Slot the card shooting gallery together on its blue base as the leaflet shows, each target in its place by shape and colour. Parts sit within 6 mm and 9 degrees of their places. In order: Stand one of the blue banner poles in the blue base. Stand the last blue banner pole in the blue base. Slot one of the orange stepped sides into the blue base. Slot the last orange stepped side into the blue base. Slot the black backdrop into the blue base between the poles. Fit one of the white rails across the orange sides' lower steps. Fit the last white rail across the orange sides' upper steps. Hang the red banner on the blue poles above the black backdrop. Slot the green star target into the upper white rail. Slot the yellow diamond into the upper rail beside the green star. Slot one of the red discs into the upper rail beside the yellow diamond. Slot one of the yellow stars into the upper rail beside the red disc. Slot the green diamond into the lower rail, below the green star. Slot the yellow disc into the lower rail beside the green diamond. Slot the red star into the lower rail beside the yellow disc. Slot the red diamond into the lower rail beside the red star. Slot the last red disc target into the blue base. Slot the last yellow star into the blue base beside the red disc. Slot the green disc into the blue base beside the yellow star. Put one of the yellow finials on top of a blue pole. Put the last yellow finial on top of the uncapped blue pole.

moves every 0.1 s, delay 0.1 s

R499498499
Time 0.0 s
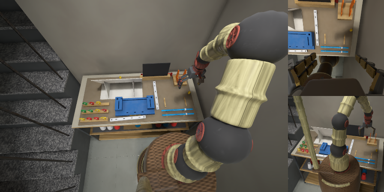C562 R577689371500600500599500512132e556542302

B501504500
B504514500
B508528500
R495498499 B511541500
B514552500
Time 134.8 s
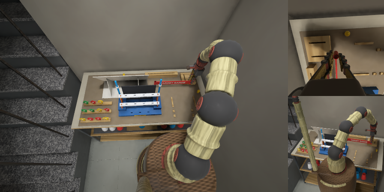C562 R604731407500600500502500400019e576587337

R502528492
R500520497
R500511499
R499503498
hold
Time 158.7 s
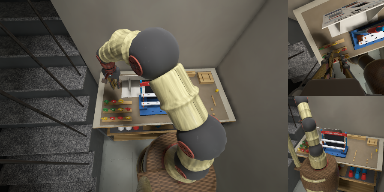C562 R450683366500600500598500482018e503549299

R492516491500471500500
R493517491500471500503
R493517491500472501500
R493516491500472501500
R493516490500472500500
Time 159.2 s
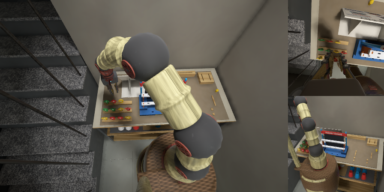C562 R446692362500600500595500532021e498553301

R492516491500471500500
R492517491500471500500
R493516491500472501500
R493517490500472501500
R493517490500472501500
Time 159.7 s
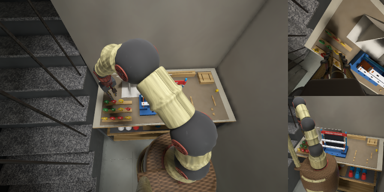C562 R442701358500600500568500573021e493557302

R492516491500471500500
R493516491500472500500
R493516491500472500500
R493517491500472501500
R492519492501472501500
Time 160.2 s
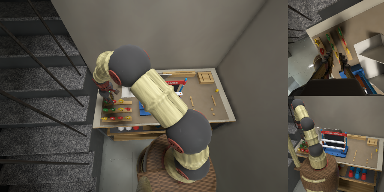C562 R437710354500600500524500597021e488562303

R494524492501475501500
R496527494500482500500
R498527496500490500500
R499521498500496501500
R500513498
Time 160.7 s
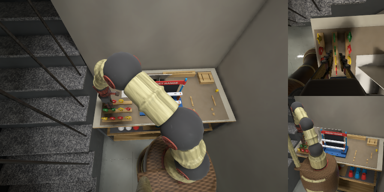C562 R435724351500600500497500600021e483571306

R502505499
R502501498500500500500
hold
hold
hold
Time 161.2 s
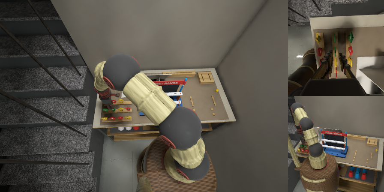C562 R435726351500600500497500600021e482572307

R502503499
R502509498
R502518496
R500523497
R501526497500501500500
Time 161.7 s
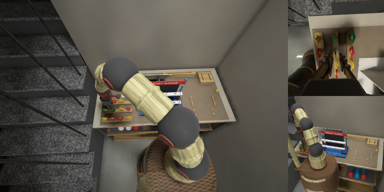C562 R435732350500600499497501600021e480577309

R500523499501501500479
R501517499
R501511499
R502504500500500501500
R502500500
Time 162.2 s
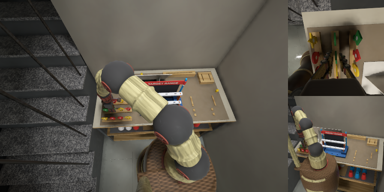C562 R435741350500600500498500600018e477583311

hold
hold
hold
hold
hold
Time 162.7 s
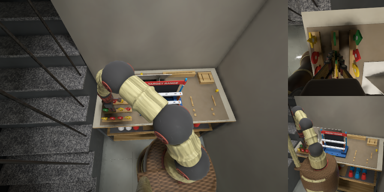C562 R435741350500600500498500600005e477583311

hold
R501492499
R501485499
R503472499
R507463498
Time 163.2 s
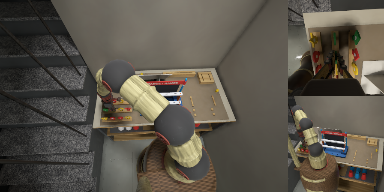C562 R435736350500600500498500600005e479579309

R517456498
R529456497
R541462496
R549469497
R552475498
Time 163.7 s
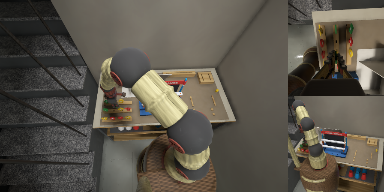C562 R450717349499600500498500600005e493561304

R553475502
R553474505
R553474508
R552474511
R551474514
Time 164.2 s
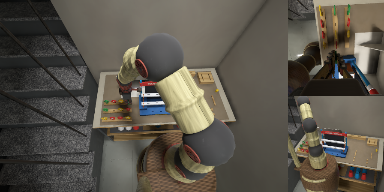C562 R475705352499600500498500600005e510550300

R549474518
R548474521
R545475524
R542478524
R535485521
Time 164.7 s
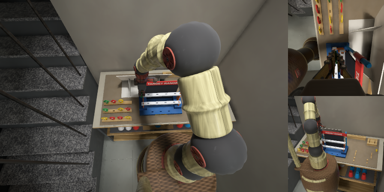C562 R498693362499600500498500600005e523544298

R528493517
R519506511
R511516506
R505518502
R502512501
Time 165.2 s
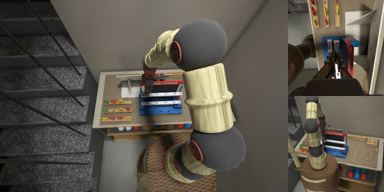C562 R506697367500600499498501600005e526546302

R502505499
hold
hold
hold
hold
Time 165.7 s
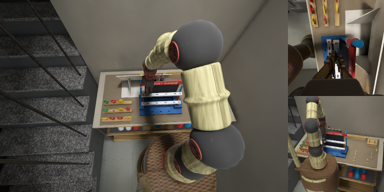C562 R506698367500600500498500600005e526547303

hold
hold
R500499499
hold
hold
hold
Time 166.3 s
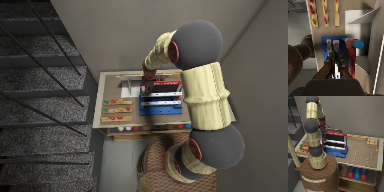C562 R506699367500600500498500600005e525547303

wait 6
R502499501
R503500502
R503502501
R502503500
R501504499
R501504499
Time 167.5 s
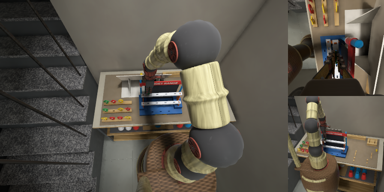C562 R506700368500600500498500600005e525548305

R501505498
R501505498
R501505499
R501504499
R501504499
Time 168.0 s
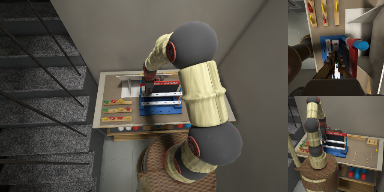C562 R506703368500600500498500600005e525550307

R501504499
hold
R501498499
hold
hold
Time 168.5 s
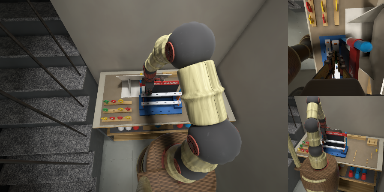C562 R506704368500600500498500600005e524550307

hold
hold
hold
R501499499500500500510
R501499499500500500507
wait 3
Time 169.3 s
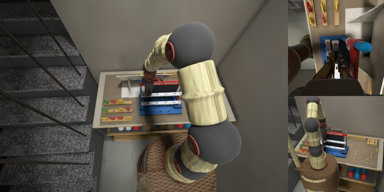C562 R506704368500600500498500600008e524550307

hold
hold
hold
R501492499
R501485499
R501474499
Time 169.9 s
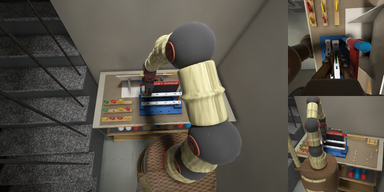C562 R506702368500600500498500600013e525549305

R500468496
R495471493
R488481488
R479496481
R470507476
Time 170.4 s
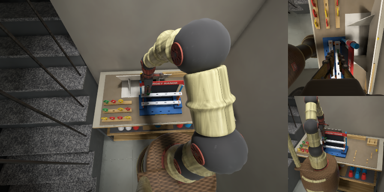C562 R501692364500600500498500600013e524543298

R462515473
R457517473500499501507
R453518475
R452518479500500501500
R450518484
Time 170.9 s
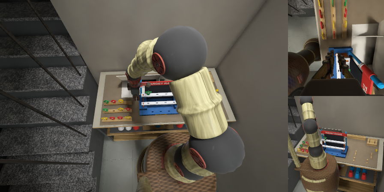C562 R479701352501600500497500600015e513547297

R448518490
R448518495
R450519499
R459525502
R469531502
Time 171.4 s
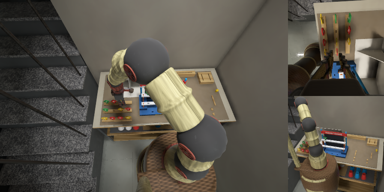C562 R455711350501600500497500600020e497558302

R483534501
R492532501
R499524500
R500515500
hold
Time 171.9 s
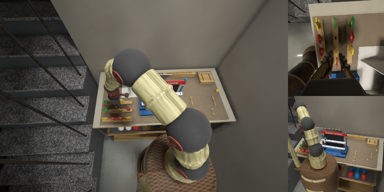C562 R450726350500600500497500600020e489568307

R501501499
hold
hold
hold
R501503500
R501509500
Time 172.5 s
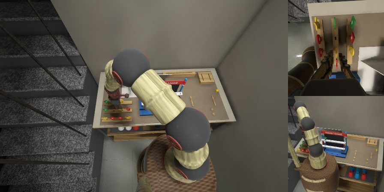C562 R450727351500600500497500600020e489569308

R502516499
R502521499
R502524499
R501522500500500500480
R501516500
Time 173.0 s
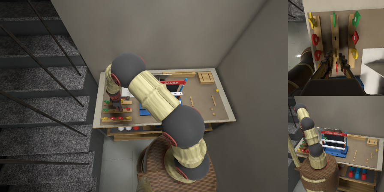C562 R450738351500600500497500600020e486577312

R501510499
hold
R501500499
hold
hold
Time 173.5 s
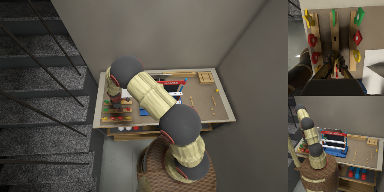C562 R450741351500600500497500600006e485579313

hold
hold
hold
R501493499
R501486499
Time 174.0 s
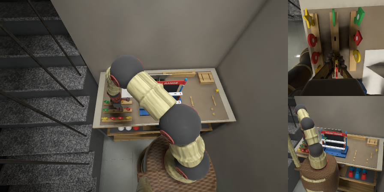C562 R450741351500600500497500600005e485579313

R503474499
R506465499
R515458499
R525457500
R537462501
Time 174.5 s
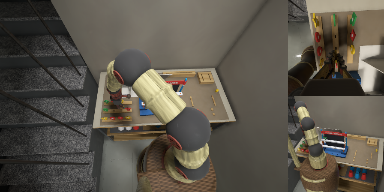C562 R455724351499600500497500600005e493565307

R545469501
R550475501
R551476501
R551476501500500499500
R552475501
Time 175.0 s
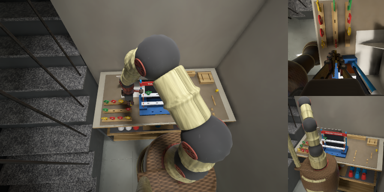C562 R478711351499600500497500600005e509553302

R552476502
R551476505
R550476509
R549475512
R548476516
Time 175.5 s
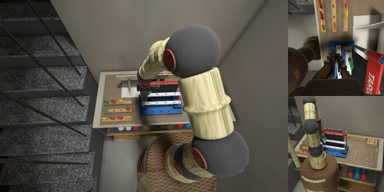C562 R502699355499600500497500600005e525544297

R546477520
R540478523
R533482523
R525490520
R518498517
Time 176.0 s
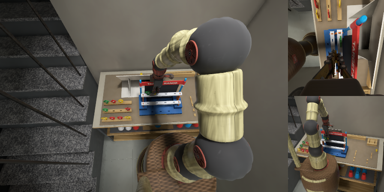C562 R520690365499600500497500600005e533541296

R512510510
R507519506
R504520501
R501512500
R501504499
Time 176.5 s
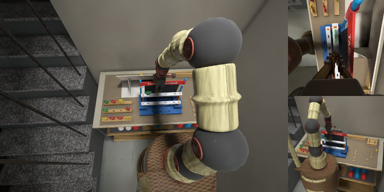C562 R524698368500600500497500600005e533546302

hold
hold
hold
hold
hold
hold
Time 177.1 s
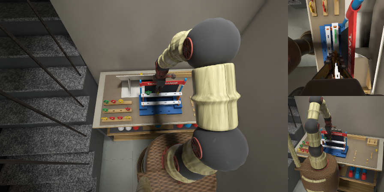C562 R523698368500600500497500600005e533546303

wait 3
R501500499
R500502500
R500503500
R501504500
R501504499
R501504498
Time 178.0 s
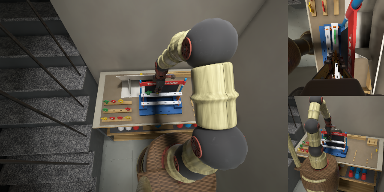C562 R523700368500600500497500600005e533547305

R501504499
R501505499
R501505499
R501505499
R501504499
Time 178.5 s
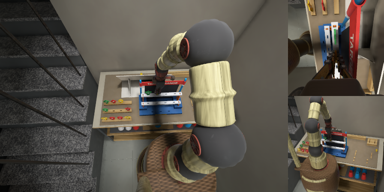C562 R523703368500600500497500600005e533549306

R501504499
R501503499
R501498499
hold
hold
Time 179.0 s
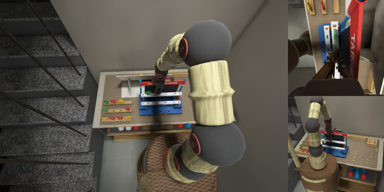C562 R523704368500600500497500600005e533549307

hold
hold
hold
R502499499500500500510
R502499499500500501507
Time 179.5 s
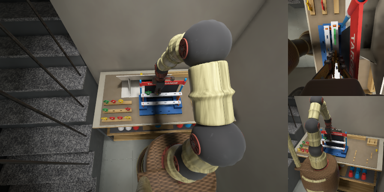C562 R523704368500600500497500600005e533549307

hold
hold
hold
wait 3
R501492499
R501485499
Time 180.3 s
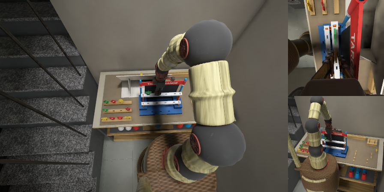C562 R523704368499600500497500600013e533549307

R501472499
R500462498
R495457496
R489460493500500500507
R479472488
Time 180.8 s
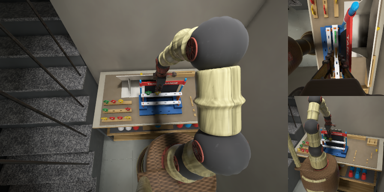C562 R522689367499600501497499600013e533540295

R471486485
R462502480
R456512477
R453519474
R453520474
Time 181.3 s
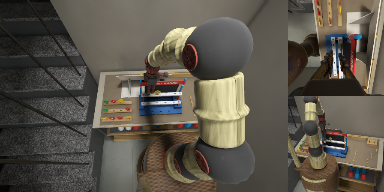C562 R504687359500600500497500600020e526540291

R454520474
R454520475500500501500
R454521475
R453521475
R453521475
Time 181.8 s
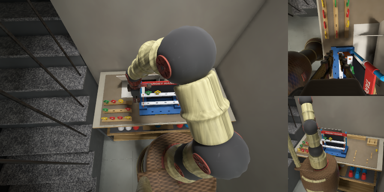C562 R480698347501600500497500600020e513545293

R453521475
R454521475
R455523476
R461529479
R470536483
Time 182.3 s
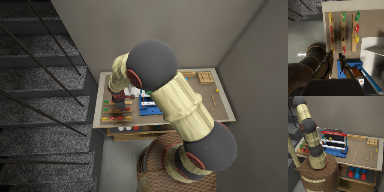C562 R457709336501600501497500600020e497553294

R482537490
R492533495
R498524498
R501515499
R501506499
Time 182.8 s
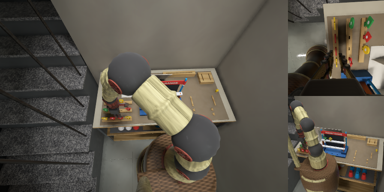C562 R450725332500600500497500600020e488564298

hold
hold
R501498500500500500500
hold
hold
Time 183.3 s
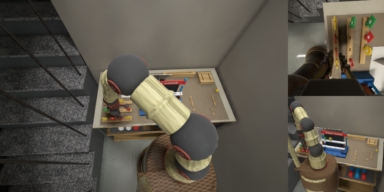C562 R450727332500600500497500600020e488564299

hold
R501503499
R502509499
R502516500
R502521500
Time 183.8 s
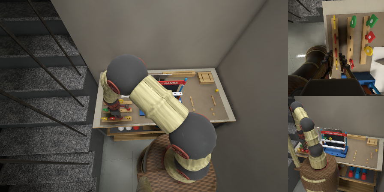C562 R450730333500600500497500600020e486567300

R502524499
R501522499500500500480
R501516499
R501510499
R501504500
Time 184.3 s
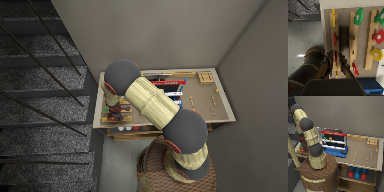C562 R451741332500600500497500600013e483575304

hold
hold
hold
R501498499
hold
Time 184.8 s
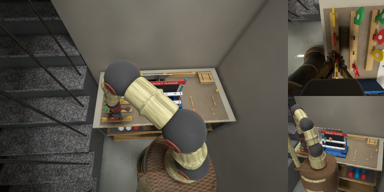C562 R451741332500600500497500600005e482575304

hold
R501492499
R502484499
R504470500
R508460502
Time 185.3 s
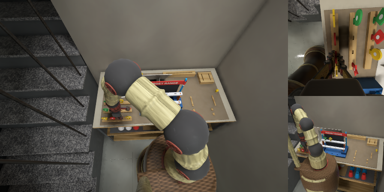C562 R451736332500600500497500600005e485571302

R517455507
R529456511500500500500
R540462516
R547468519
R550473520
